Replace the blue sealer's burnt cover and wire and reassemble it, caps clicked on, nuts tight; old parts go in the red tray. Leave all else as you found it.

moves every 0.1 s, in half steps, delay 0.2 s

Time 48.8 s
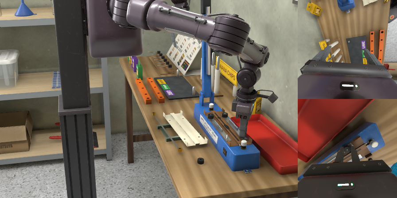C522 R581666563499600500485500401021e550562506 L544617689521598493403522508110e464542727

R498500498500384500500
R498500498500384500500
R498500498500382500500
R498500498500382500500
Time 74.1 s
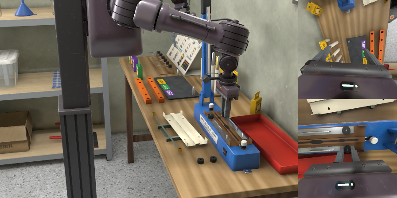C522 R573667605500600501470499595022e558571537 L544617689521598493403522508110e464542727

R498498498500384500500e508470517
R498498498500384500500
R498498498500382500500
R498498498500382500500e505466521
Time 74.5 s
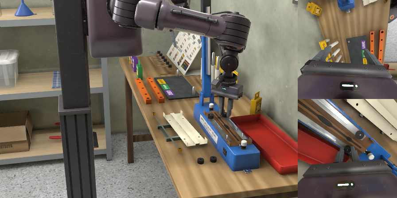C522 R573666605499600500404499529022e560565539 L544617689521598493403522508110e464542727

R498498498500384500500
R498498498500384500500
R498498498500382500500e501466522
R498498498500384500500
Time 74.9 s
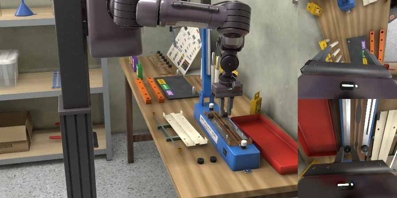C522 R573666605499600499418499443022e561558543 L544617689521598493403522508110e464542727

R498500498500384500500
R498500498502382500500e499462526
R498500498502382500500
R500500498500382500500e497480520
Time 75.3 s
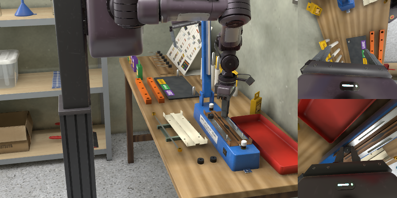C522 R573666605500600499481499402022e561550548 L544617689521598493403522508110e465542727

R500500498500384498500e499502504
R500500498500384498500e500506502
R500500498500384500500e499498506
R500500498500382500500e499496506
